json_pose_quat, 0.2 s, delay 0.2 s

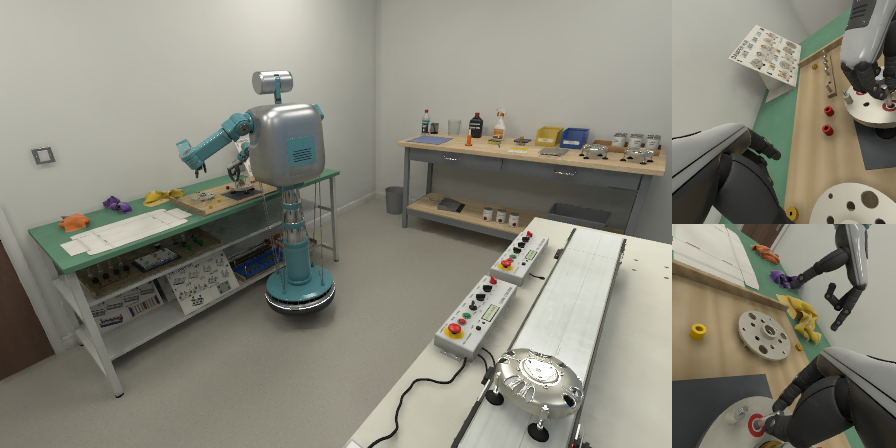R 385 177 105, 0 0 -100, 64 76 0, 0, tips 15 36 124, 16 57 125, 6 45 66. L 478 356 165, 0 0 -100, -71 71 0, 72, tips 15 12 123, 15 -106 123, 6 -44 75. Base. Camera -1754 1025 739, 72 -56 -41, -63 -78 -4
{"right": {"position": [0.385, 0.177, 0.105], "rotation": [0.001, -0.343, -0.939, 0.001], "gripper": 0.000, "thumb": [0.015, 0.036, 0.124], "index": [0.016, 0.057, 0.125], "middle": [0.006, 0.045, 0.066]}, "left": {"position": [0.478, 0.356, 0.165], "rotation": [0.001, 0.383, -0.924, -0.002], "gripper": 0.072, "thumb": [0.015, 0.012, 0.123], "index": [0.015, -0.106, 0.123], "middle": [0.006, -0.044, 0.075]}, "base": [0.000, 0.000, 0.000]}

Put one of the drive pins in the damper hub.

{"right": {"position": [0.384, 0.178, 0.101], "thumb": [0.016, 0.041, 0.123], "index": [0.017, 0.052, 0.124], "middle": [0.006, 0.044, 0.067]}, "left": {"gripper": 0.041, "thumb": [0.015, -0.008, 0.125], "index": [0.015, -0.082, 0.125]}}
